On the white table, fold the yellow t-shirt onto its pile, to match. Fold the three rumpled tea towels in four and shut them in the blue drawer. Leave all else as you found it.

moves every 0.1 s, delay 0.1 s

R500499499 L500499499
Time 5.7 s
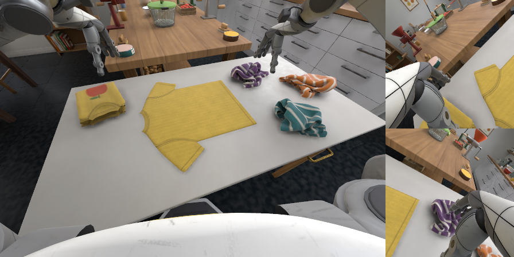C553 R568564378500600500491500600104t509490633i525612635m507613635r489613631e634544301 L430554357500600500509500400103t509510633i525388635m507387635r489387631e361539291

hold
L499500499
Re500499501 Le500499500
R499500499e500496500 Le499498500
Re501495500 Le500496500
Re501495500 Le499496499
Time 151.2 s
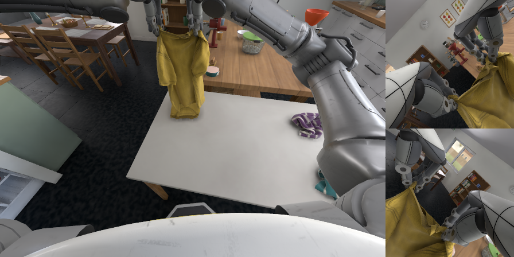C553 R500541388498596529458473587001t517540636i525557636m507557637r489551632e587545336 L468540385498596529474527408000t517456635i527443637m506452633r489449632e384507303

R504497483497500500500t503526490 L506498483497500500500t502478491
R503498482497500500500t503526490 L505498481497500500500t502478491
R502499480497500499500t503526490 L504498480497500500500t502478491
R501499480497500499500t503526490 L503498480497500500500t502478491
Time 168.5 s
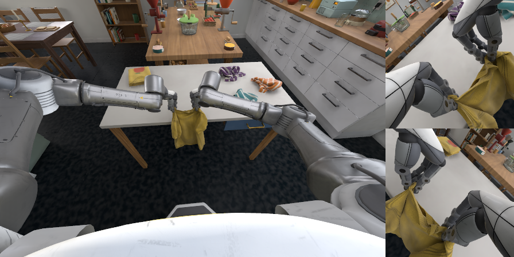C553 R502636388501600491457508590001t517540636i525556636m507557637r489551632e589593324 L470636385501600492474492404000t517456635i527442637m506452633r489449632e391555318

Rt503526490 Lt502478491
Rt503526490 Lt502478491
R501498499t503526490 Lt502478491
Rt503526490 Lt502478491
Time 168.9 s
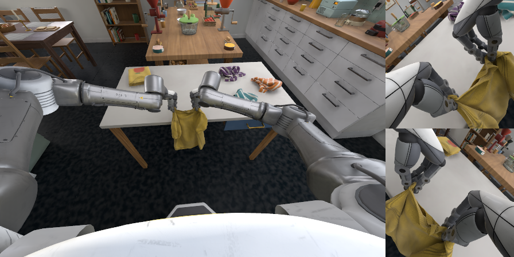C553 R503636388501600491457508590001t517540636i525556636m507557637r489551632e589593324 L470636385501600492474492404000t517456635i527442637m506452633r489449632e391555318

Rt503526490 Lt502478491
Rt503526490 Lt502478491
Rt503526490 Lt502478491
Rt503526490 Lt502478491
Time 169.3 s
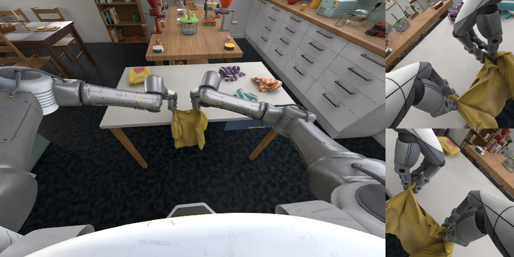C553 R503636388501600491457508590001t517540636i525556636m507557637r489551632e589593324 L470636385501600492474492404000t517456635i527442637m506452633r489449632e391555318

R500500501t503526490 L500500501499500500500t502478491
R499501505499500500500t503526490 L499502505498500500500t502478491
R499504510497500500500t503526490 L499504510497500500500t502478491
R499506514495500500500t503526490 L498506514495500499500t502478491
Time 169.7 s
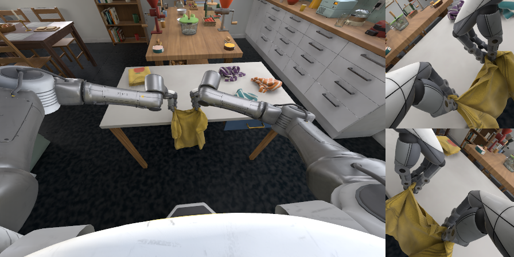C553 R502637391501599489457510590001t517540636i525556636m507557637r489551632e588593325 L469637388501599489474489404000t517456635i527442637m506452633r489449632e393555320

R499507517495500500500t503526490 L498507517494500499500t502478491
R499506519495500500500t503526490 L498507519494500500500t502478491
R499506518495501500500t503526490 L498507519495500500500t502478491
R498506518495501500500t503526490 L498506519495499500500t502478491
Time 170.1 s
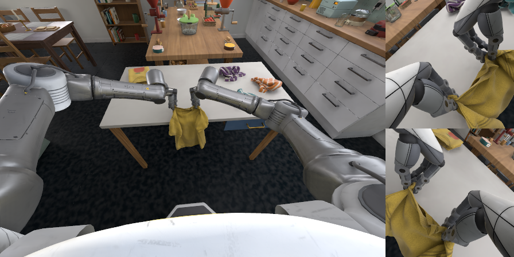C553 R502640398501598480458518589001t517540636i525556636m507557637r489551632e581590328 L469641395502598480474481405000t517457635i527443637m506452633r489449632e400555323

R498506519494500499500t503526490 L498505519495499500500t502478491
R499505520494500499500t503526490 L498505519494500500500t502478491
R498504519495500499500t503526490 L498505519494500499500t502478491
R498503517496500499500t503526490 L499504518495500499500t502478491
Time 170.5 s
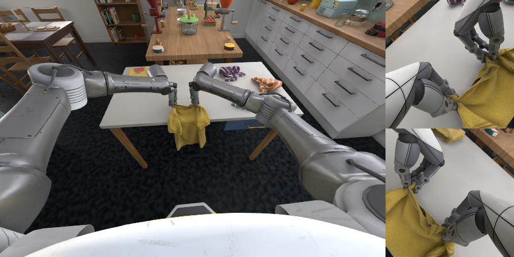C553 R501643406502596472458526587001t517540636i525556636m507557637r489551632e573588332 L468643403503596471474473407000t517457635i527443637m506452633r489449632e407557325

R499503515496500499500t503526490 L498503514496500500500t502478491
R500501511497500500500t503526490 L499501510t502478491
R500500506499500500500t503526490 L499500506499500501500t502478491
R500499502t503526490 L500499502t502478491
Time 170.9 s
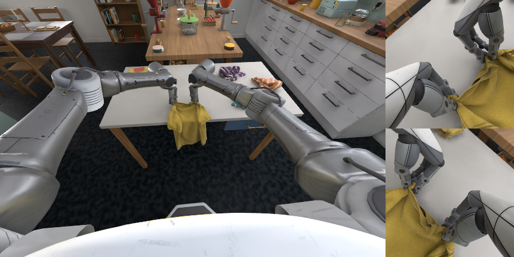C553 R501645412502594466458532585001t517540636i525556636m507557637r489551632e562583335 L467645409503594466474468409000t517457635i527443637m506452633r489449632e418561328

Rt503526490 Lt502478491
Rt503526490 Lt502478491
Rt503526490 L499499498500500500500t502478491
R500499498500500500500t503526490 Lt502478491
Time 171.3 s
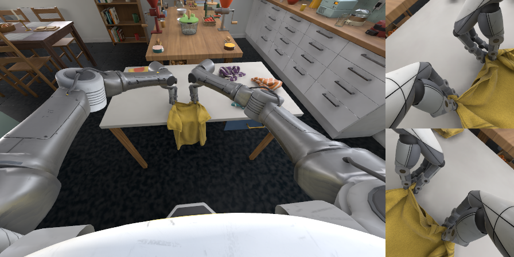C553 R501644412503594466458532585001t517540636i525556636m507557637r489551632e561583335 L467645409503594465474467409000t517457635i527443637m506452633r489449632e418562328

Rt503526490 L500499499t502478491
Rt503526490 Lt502478491
Rt503526490 Lt502478491
Rt503526490 Lt502478491
